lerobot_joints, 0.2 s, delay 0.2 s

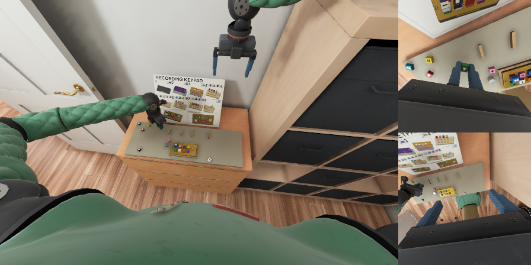R joints 127 30 -126 120 113 -63 74, 637 -61 461, 0 0 -100, 0 -100 0, 110. L joints 48 57 -75 113 61 -79 20, 628 299 72, 0 0 -100, -59 -81 0, 18. Torso joints 838. Camera 134 10 804, 54 5 -84, 10 -100 0
{"right_j1.pos": 127.3, "right_j2.pos": 30.3, "right_j3.pos": -125.5, "right_j4.pos": 119.8, "right_j5.pos": 112.6, "right_j6.pos": -63.5, "right_j7.pos": 74.0, "right_grip.pos": 100, "left_j1.pos": 47.7, "left_j2.pos": 57.4, "left_j3.pos": -75.2, "left_j4.pos": 112.8, "left_j5.pos": 60.6, "left_j6.pos": -78.6, "left_j7.pos": 19.6, "left_grip.pos": 16, "t1.pos": 838.4}

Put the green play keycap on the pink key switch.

{"right_j1.pos": 127.3, "right_j2.pos": 30.3, "right_j3.pos": -125.5, "right_j4.pos": 119.7, "right_j5.pos": 112.6, "right_j6.pos": -63.5, "right_j7.pos": 74.1, "right_grip.pos": 100, "left_j1.pos": 42.0, "left_j2.pos": 54.6, "left_j3.pos": -70.1, "left_j4.pos": 117.1, "left_j5.pos": 56.7, "left_j6.pos": -83.5, "left_j7.pos": 63.1, "left_grip.pos": 13, "t1.pos": 838.5}
